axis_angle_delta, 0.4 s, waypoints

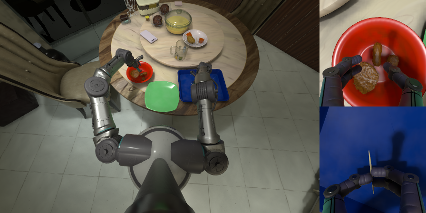R 447 -192 789, 0 0 -100, 71 -70 0, 0, tips 0 -6 83, 8 4 84, -8 4 84. L 514 180 854, 38 -26 -89, -87 -42 -25, 27, tips 0 19 96, 8 -19 96, -8 -19 96. Camera 36 5 1415, 36 3 -93, 9 -100 0

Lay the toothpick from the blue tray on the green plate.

right position: -1.1 2.6 2.4; rotation: 0.00 0.01 1.00 5.5; thumb: 0.0 0.3 -0.2; index: 0.0 -0.2 -0.1; middle: 0.0 -0.2 -0.1
left position: 0.0 0.0 0.0; gripper: 2.8; thumb: 0.0 0.0 -0.1; index: 0.0 0.0 0.0; middle: 0.0 0.0 0.0
